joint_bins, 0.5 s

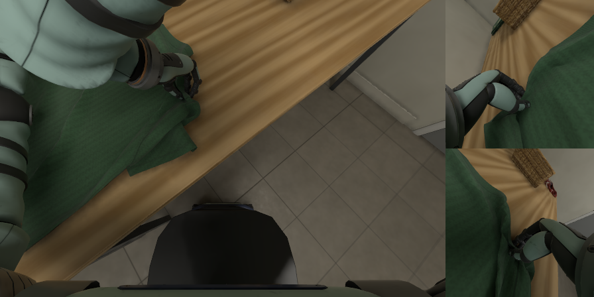R joints 157 13 -111 90 143 -102 174, 494 82 13, 0 0 -100, 66 -75 0, 5, tips 13 27 104, 18 45 106, 3 45 106. L joints 84 52 -18 67 98 -100 13, 740 275 14, 0 0 -100, -81 59 0, 6, tips 12 -27 105, 18 -48 106, 4 -45 107. Torso joints 53. Base. Head 0 48. Camera 278 1 293, 29 0 -96, 0 -100 0

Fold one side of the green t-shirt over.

131 125 128 127 131 129 128 0 130 147 120 126 116 122 128 120 125 125 131 129 132 130 127 129 0 129 117 125 128 135 126 128 133 126 128 128 128 128 128 128
